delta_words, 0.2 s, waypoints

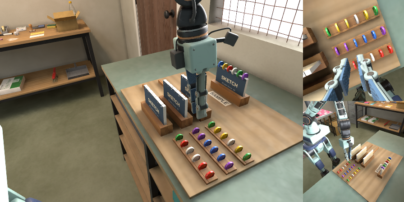R 102 313 413, 12 99 -6, 27 -9 -96, 17. Base. Camera 457, -4 56 83, 100 7 0

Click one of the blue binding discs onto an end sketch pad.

R right 26 down 39 near 12 tipaway 3 ccw 7 tipleft 6 B500500500
